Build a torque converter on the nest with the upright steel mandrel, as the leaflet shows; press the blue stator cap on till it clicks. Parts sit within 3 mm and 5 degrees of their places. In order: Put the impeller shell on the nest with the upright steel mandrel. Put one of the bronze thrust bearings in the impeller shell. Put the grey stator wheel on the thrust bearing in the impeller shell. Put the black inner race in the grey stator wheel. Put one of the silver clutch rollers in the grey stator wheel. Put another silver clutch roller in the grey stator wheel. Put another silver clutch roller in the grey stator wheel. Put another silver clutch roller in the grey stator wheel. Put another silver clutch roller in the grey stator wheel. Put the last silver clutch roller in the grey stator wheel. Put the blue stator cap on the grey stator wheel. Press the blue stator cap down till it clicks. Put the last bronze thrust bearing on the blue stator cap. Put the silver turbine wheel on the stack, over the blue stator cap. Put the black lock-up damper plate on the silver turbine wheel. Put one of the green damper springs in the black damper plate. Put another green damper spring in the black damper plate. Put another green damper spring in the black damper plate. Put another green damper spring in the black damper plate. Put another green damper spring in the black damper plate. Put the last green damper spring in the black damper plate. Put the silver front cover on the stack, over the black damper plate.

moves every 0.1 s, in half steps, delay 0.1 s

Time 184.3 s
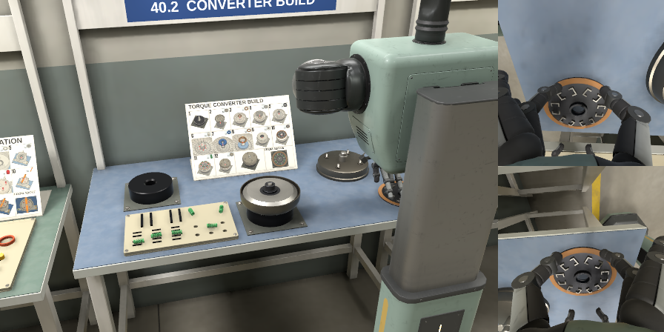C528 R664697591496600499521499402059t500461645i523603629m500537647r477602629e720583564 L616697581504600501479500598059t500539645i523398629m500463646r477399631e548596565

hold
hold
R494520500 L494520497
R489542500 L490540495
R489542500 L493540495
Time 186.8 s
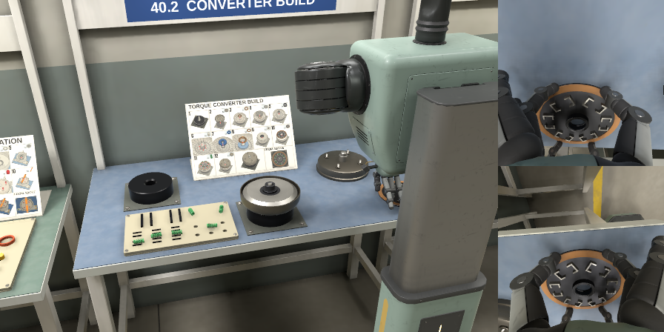C528 R660708591499600500521500402064t500459644i523600631m500541646r477600631e713588571 L618707582501600500479500598064t500539644i523399630m500458646r477401633e556602563

Rt500527494i500494505m500459488r500494505 Lt500493501i500496497m500515499r500494495
Rt500524496i500494505m500463490r500493505 Lt500491501m500509500
Rt500521497i500493505m500466492r500493504 Lm500512500
Rt500519497i500495503m500469493r500493504 Lm500515500r500496496
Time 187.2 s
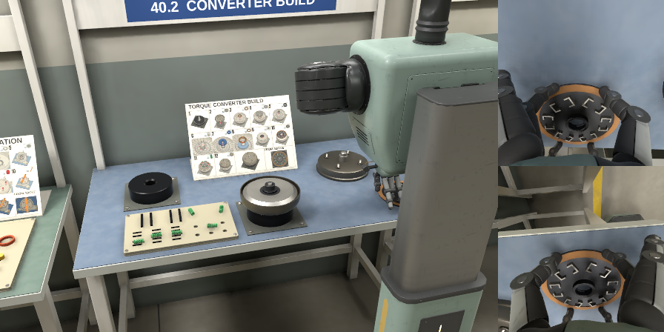C528 R660708591500600500521500402062t500460644i523594636m500540646r477593636e713588571 L618707582500600501480500598062t500538645i523398629m500458646r477400631e556602563

Rt500518497i500497502m500470493r500493504 Lm500516499
Rt500517497i500497502m500471494r500494504 Lm500518498
Rt500517498i500495503m500472495r500494503 Lr500497497
Rt500516498i500497502m500473495r500494503
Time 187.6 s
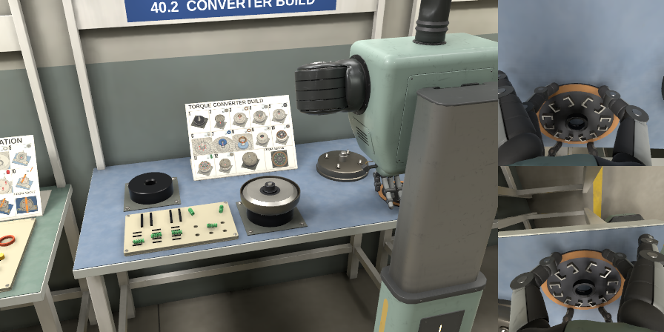C528 R660708591500600500521500402062t500460644i523588641m500541646r477584642e713588571 L618707582500600501480499598062t500537645i523396628m500457647r477399630e556602563

Rr500494503
hold
hold
Rt500511501i500509494m500495500r500514492
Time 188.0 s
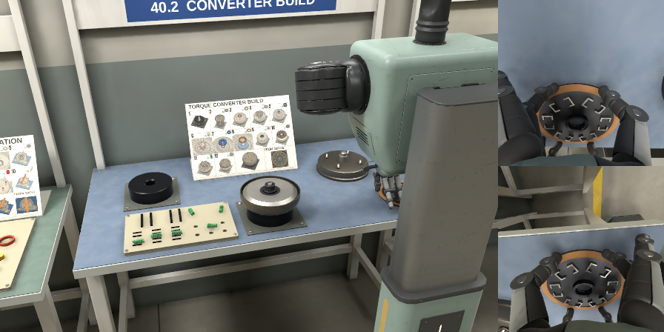C528 R660708591500600500521500402063t500460644i523586642m500541646r477578645e713588571 L618707582500600501480499598062t500537645i523396628m500457647r477398630e556602563

Ri500510493m500492500r500518490
Ri500509493m500489500r500517489
Ri500507495m500485500r500515489
Ri500506495m500483499
